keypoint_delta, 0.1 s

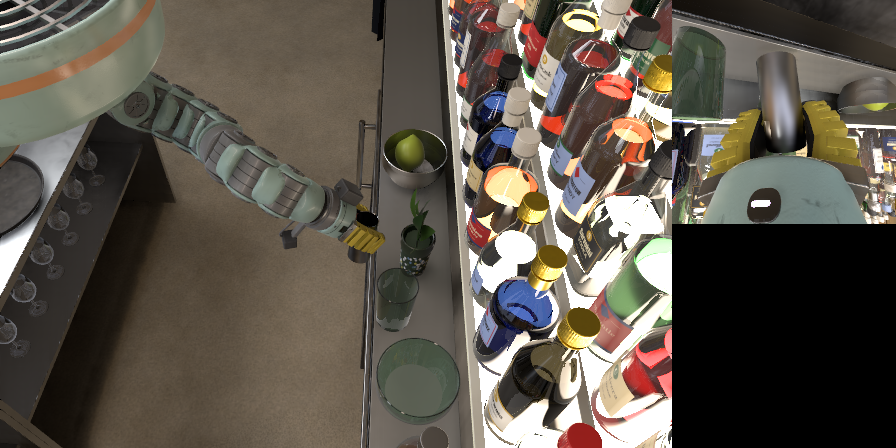R 57 744 568, 70 69 16, -33 12 94, 37. Camera 2117, 0 79 61, 100 -1 0

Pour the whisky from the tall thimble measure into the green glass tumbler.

R500497495496504508501502490
